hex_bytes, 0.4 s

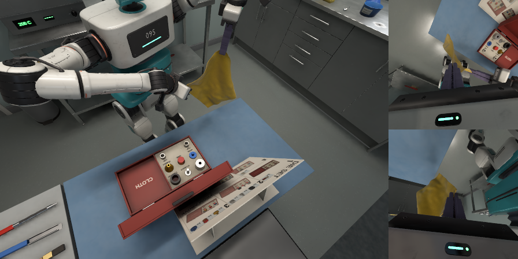R -23 557 584, 32 70 63, -83 -12 55, 2. L 119 400 631, -8 100 3, -32 0 -95, 2. Base. Camera 783, 2 83 55, 100 -2 0

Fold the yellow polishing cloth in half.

75A8B3786924B08974FFF87560694578F723478FF8800800800
